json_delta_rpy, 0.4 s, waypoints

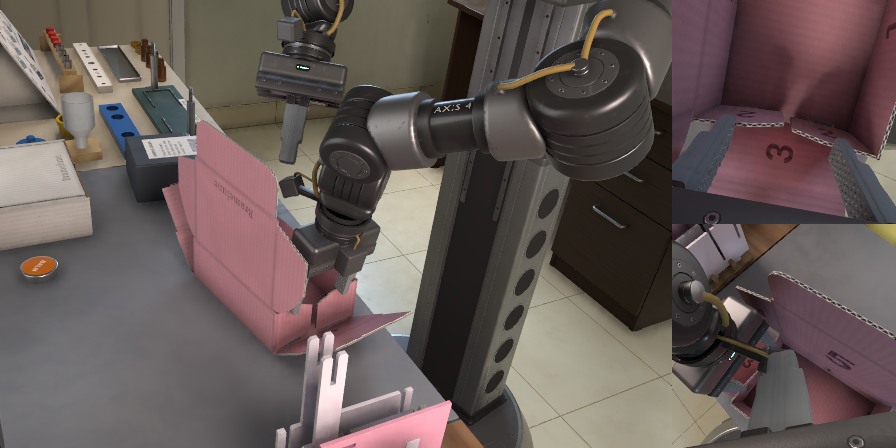R 449 35 260, 47 40 -79, 70 -71 5, 0. L 438 107 77, 1 -19 -98, -100 2 -2, 75. Base. Camera 962 666 668, -59 -61 -53, -76 65 10

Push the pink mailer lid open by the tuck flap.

{"right": {"position": {"x": 95.2, "y": -1.8, "z": -6.8}, "rotation": {"roll": -0.1, "pitch": 0.0, "yaw": 0.4}}, "left": {"position": {"x": -5.2, "y": 0.3, "z": -8.2}, "rotation": {"roll": 0.6, "pitch": -0.3, "yaw": 0.0}, "grip": 0.69}, "base": {"forward": -0.1, "left": 0.0, "turn_left": 0.0}}
